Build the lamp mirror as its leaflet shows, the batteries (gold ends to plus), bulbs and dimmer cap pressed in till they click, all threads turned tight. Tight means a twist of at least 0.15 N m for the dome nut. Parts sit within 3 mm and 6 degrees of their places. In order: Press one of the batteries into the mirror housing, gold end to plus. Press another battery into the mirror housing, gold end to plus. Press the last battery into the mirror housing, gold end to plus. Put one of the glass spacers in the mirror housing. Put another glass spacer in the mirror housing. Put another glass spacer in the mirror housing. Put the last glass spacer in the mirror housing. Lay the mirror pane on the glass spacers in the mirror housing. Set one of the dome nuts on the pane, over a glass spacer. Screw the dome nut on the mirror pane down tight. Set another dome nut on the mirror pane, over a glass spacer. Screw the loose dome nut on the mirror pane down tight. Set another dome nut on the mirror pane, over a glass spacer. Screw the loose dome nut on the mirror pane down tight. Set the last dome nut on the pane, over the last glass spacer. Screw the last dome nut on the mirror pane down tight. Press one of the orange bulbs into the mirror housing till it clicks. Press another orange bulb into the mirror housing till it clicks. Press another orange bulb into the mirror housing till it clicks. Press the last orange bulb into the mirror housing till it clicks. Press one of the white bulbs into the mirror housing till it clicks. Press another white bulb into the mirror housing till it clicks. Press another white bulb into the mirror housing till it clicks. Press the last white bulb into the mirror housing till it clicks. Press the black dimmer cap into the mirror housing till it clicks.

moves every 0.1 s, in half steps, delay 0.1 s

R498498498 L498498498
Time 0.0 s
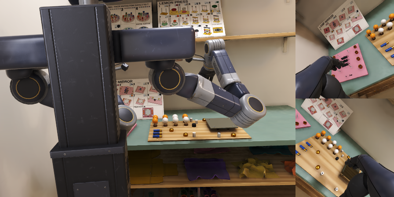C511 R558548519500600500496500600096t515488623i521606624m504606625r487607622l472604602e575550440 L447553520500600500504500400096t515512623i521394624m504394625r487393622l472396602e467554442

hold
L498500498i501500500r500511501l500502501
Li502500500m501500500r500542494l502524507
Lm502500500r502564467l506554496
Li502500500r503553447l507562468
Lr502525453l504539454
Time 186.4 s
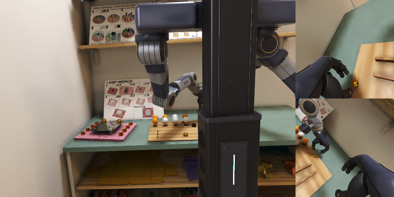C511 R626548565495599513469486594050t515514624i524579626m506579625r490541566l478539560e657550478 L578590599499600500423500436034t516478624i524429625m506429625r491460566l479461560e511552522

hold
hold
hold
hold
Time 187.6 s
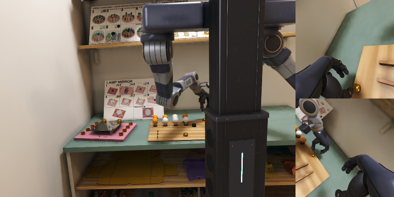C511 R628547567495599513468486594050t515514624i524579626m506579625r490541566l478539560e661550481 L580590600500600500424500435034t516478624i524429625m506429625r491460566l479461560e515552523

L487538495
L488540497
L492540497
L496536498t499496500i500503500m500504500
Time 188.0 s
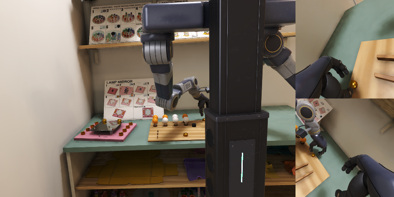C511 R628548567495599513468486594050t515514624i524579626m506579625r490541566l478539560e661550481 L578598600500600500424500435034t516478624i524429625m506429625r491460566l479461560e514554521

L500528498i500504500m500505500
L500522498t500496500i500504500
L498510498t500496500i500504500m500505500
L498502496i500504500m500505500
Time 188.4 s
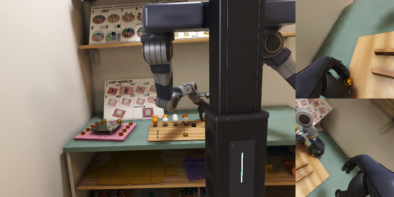C511 R628548567495599513468486594050t515514624i524579626m506579625r490541566l478539560e661550481 L578605600500600500424500435026t515474624i524433625m506433625r491460566l479461560e515555520

Lt500496500i500504500m500505500
Lt500496500i500504500m500505500
Lt500501500i500505500m500501500
Lt500497499i499501500m500502499
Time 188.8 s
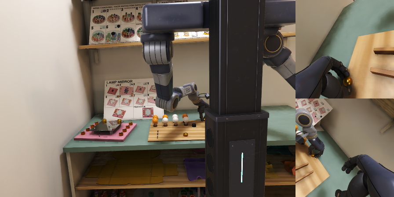C511 R628548567495599513468486594050t515514624i524579626m506579625r490541566l478539560e661550481 L578605600500600500424500435020t515472624i524436625m506438626r491460566l479461560e515555520

L498498498t501490498i499503499m500504498r500500498l500499498
L498492498t502483495i499505498m500506497r500500497l501500497
L498482498m500507497
L498468498t501485496i499509498m500508497r500500497l501499497
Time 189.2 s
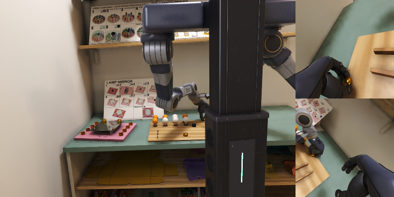C511 R628548567495599513468486594050t515514624i524579626m506579625r490541566l478539560e661550481 L578605600500600500424500435017t515470624i524437626m506439625r491460564l479461558e514555520

L494446497500496500500i498509497r500500497l501500497
L483430494500492500500
L454432487500484500500r499500497l500500498
L425446478500478500500
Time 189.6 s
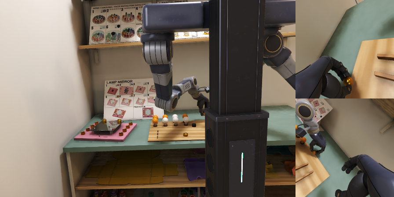C511 R628548568495599513468486594050t515514624i524579626m506579625r490541566l478539560e661550481 L577594600500600501426500433016t515470624i523438625m506440625r491460561l480461555e513555520

L405468472500476500500r500499497l500500498
L398488470498476500500
L396498471498476500500i499508498r500499498l500499498
L396500471500476500500
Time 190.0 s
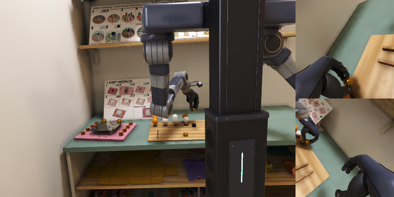C511 R628548567495599513468486594050t515514624i524579626m506579625r490541566l478539560e661550481 L558586594500600501439501421016t515470624i523438625m506440625r491460558l479461553e506562510

L394500469500474500500
L394500469498474500500t501485495r499499499l500499499
L396500469498476500500
L396500469498476502500
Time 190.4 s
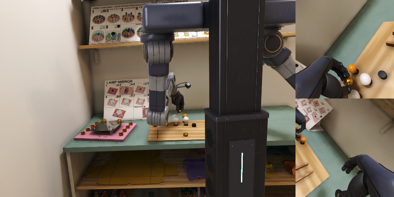C511 R628548567495599513468486594050t515514624i524579626m506579625r490541566l478539560e661550481 L532586587501600501458501409016t515470624i524438626m506440625r490459556l478459551e501568495

L394500471500476502500r500498499
L396500471500476500500
L398500470500476500500
L396500471498476500500
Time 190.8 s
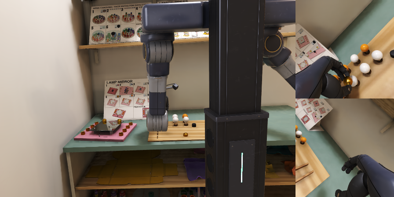C511 R628548567495599513468486594050t515514624i524579626m506579625r490541566l478539560e661550481 L512586581500600501473501404016t515470624i524437626m506440625r490457556l478459551e500570488

L396500471498476500500
L398500470500476500500
L398498470500474502500
L396500469500474502500
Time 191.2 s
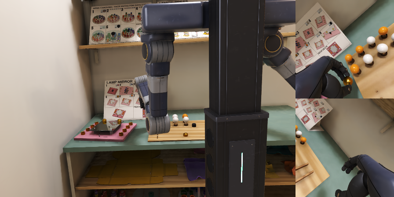C511 R628548567495599513468486594050t515514624i524579626m506579625r490541566l478539560e661550481 L490587575501600501491501400016t515470624i524437626m506440625r490457555l478459551e501571483

L396500469500476500500
L396498471500476500500
L398498470500476500500
L398500470498476500500
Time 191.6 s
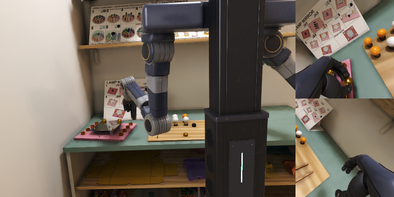C511 R628548567495599513468486594050t515514624i524579626m506579625r490541566l478539560e661550481 L467586569500600501510501401016t515470624i524437626m506440625r490457555l478459551e500571482

L398502470498474502500
L403504472500476502500
L421510476500484500500
L442516482500492500500
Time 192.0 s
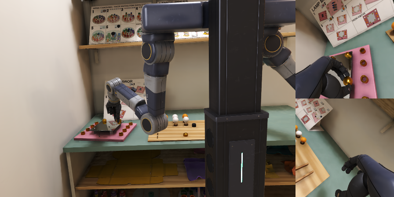C511 R628548567495599513468486594050t515514624i524579626m506579625r490541566l478539560e661550481 L443588562500600500530500405016t515470624i524437626m506440625r490457555l478459551e496570487

L469512489
hold
hold
hold
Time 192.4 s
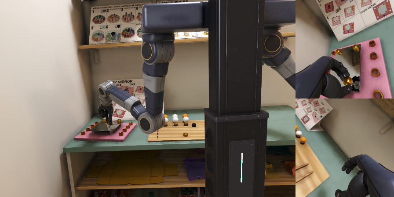C511 R628547567495599513468486594050t515514624i524579626m506579625r490541566l478539560e661550481 L437590560500600500532500405016t515470624i524437626m506440625r490457555l478459551e495569488

hold
L502514498502500502500
L502528498504500502500
L502526498t500485496
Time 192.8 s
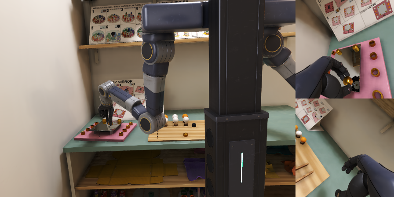C511 R628548567495599513468486594050t515514624i524579626m506579625r490541566l478539560e661550481 L437591560500600501532501405016t515470624i524437626m506440625r490457555l478459551e496570487

L500518498
L500512500
L500508498
L502504498
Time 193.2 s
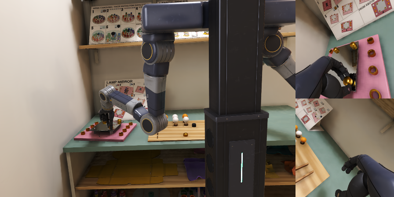C511 R628547567495599513468486594050t515514624i524579626m506579625r490541566l478539560e661550481 L437596560499600502532502405016t514470624i524438626m506440625r490457555l478459551e497570485

Lt501487497i499506498m500505498
Lt501487496i499507498m500506498
Lt502485495i499508497m500507497
L500500498500504500500t502482494i499509497m499509496
L500500498500530500500t503473490i498514495m499513494r500500501l500500501
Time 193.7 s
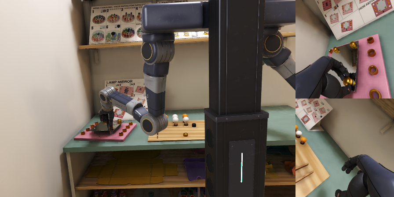C511 R628547567495599513468486594050t515514624i524579626m506579625r490541566l478539560e661550481 L437596560499600502532502405016t514470624i524438625m506439625r490457555l478459551e497570485

L502500500500560500500t503472489i498514495m499513494
L500502500500584500500t504472489i498515495m500514494
L500500500500600500500t503478493i498511497m500510496
L502500500500608500500t501492498i499503499m500503499
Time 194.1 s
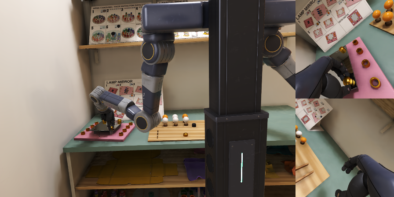C511 R628547567495599514468486594050t515514624i524579626m506579625r490541566l478539560e661550481 L437596560500600502483502402015t514469624i524439625m506440625r490457557l478459551e490568490

L502500498500596500500t500501500i499499500m499499500
L502500498500518500500t500502500i500497500m499497500
L502500498500434500500t500503500i500496500m500496500
L504498496500396500500i500496500
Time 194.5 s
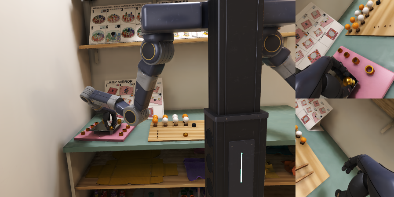C511 R628548568496599513468486594050t515514624i524579626m506579625r490541566l478539560e661550481 L437596560501600502458502409021t513473624i524436625m505438625r490457557l478459551e483565495

L502498496500390500500
L498496498500390502500i500499500m500499500
L498498500500392502500
L498498500502398502500e550508475
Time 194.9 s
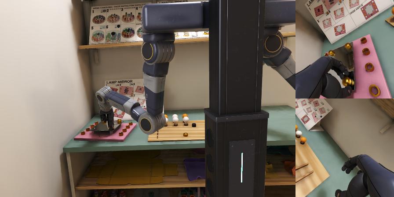C511 R628547567495599513468486594050t515514624i524579626m506579625r490541566l478539560e661550481 L438596560500600501528501404024t514473624i524433625m506435625r490457557l478459551e495569487

L498496498502404502500
L500498498500406502500t501500500
L498498498500404502500
L498496500500402502500m500498500r500501501l500501501
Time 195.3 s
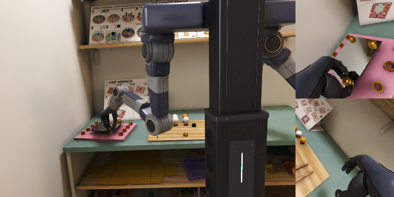C511 R628548567495599513468486594050t515514624i524579626m506579625r490541566l478539560e661550482 L438597560500600500585500447025t514473624i524433625m506435625r490457557l478459551e502571484

L498496500500396502500
L498496500500390502500t501498500i500502500m501500500r500503509l501502508
L498496500500390502500t501493499i499503500m500504499r500502508l501502507
L498496500500424502500t501499500i500501500m500502500r500501507l501501506
